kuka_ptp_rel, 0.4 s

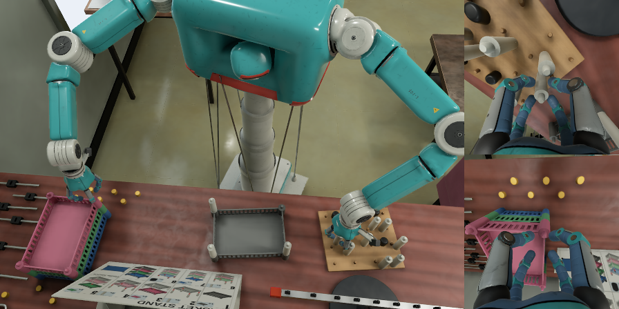R joints 61 50 -76 69 77 -66 -29, 555 -346 176, 11 -4 -99, 45 89 2, 35, tips 0 -24 123, 24 0 123, 0 24 123, -24 0 123. L joints 40 72 -84 102 -115 49 74, 330 418 80, 0 0 -100, 90 44 1, 31, tips 0 22 123, 22 0 123, 0 -22 123, -23 0 123. Torso joints 602. Base. Camera 788 326 1168, -46 -27 -85, -42 91 -6

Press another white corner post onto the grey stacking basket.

R: GRIP(34.8)
L: PTP_REL {A1 -0.04, A2 -0.11, A3 -0.01, A4 -0.05, A5 -0.10, A6 0.00, A7 0.08}
L: GRIP(17.1)
L: SET_thumb({thumb_x 0.0, thumb_y -7.0, thumb_z -0.5})
L: SET_index({index_x -7.5, index_y 0.0, index_z -0.3})
L: SET_middle({middle_x 0.0, middle_y 7.3, middle_z -1.1})
L: SET_ring({ring_x 7.4, ring_y 0.0, ring_z -1.0})
